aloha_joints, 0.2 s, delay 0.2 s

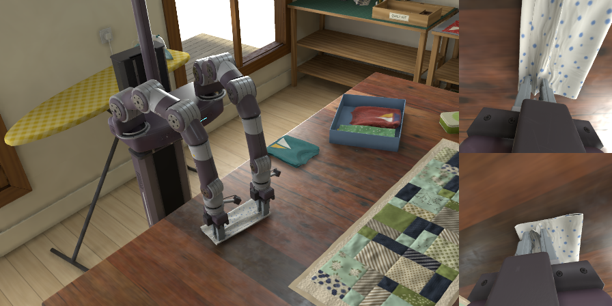R joints -10 63 24 82 1 10 105, 447 -124 17, 1 1 -100, -99 11 -1, 21. L joints -14 65 24 74 1 17 -83, 467 85 16, 0 0 -100, -99 11 0, 21. Torso joints 831. Base. Camera 1474 -809 1214, -66 50 -56, 64 76 -9
[-0.249, 1.132, 0.426, 1.283, 0.012, 0.296, -1.445, 0.22, -0.166, 1.095, 0.425, 1.427, 0.017, 0.182, 1.832, 0.22, 0.831, 0.000, 0.000, 0.000]

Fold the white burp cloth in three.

[-0.248, 1.153, 0.409, 1.253, 0.001, 0.320, -1.436, 0.37, -0.159, 1.113, 0.407, 1.398, 0.015, 0.214, 1.827, 0.37, 0.831, 0.000, 0.000, 0.000]
